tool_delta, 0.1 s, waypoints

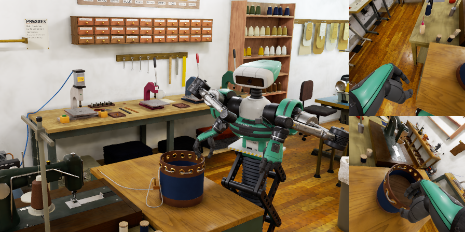R 153 623 1651, 0 100 0, -98 0 19, 33, tips 15 23 124, 21 70 125, 4 70 125, -13 71 122, -27 73 109. L 385 613 1479, -23 89 40, 23 -35 91, 8, tips 15 -31 124, 15 -63 126, 7 -44 74, -10 -40 66, -22 -39 59. Base. Camera 1708, 0 25 97, 100 -2 0

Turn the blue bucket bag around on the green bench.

R499499507500500500496t500504500i500495500m500496500r500495500l500496500 L500500500500500502500t500500500i500500500m500500500r500500500l501500499 B500500500
